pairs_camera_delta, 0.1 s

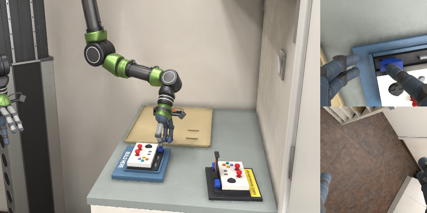R -496 94 1373, 37 92 -16, 52 -35 -78, 126, tips 0 -75 146, 12 74 147, -12 74 147. L 14 135 1597, -1 96 28, -39 26 -88, 38, tips 0 27 144, 12 -28 147, -12 -28 147. Base. Camera 1534, 0 -95 -32

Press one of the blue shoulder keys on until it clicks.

R: position x=+1 y=+0 z=-1 rotation rx=+0.1 ry=-0.1 rz=+0.2 index index_x=+0 index_y=+0 index_z=+0 middle middle_x=+0 middle_y=+0 middle_z=+0 | L: position x=-2 y=+14 z=+8 rotation rx=+2.3 ry=-0.1 rz=-0.4 grip=+7 thumb thumb_x=+0 thumb_y=+7 thumb_z=+4 index index_x=+0 index_y=+0 index_z=+0 middle middle_x=+0 middle_y=+0 middle_z=+0
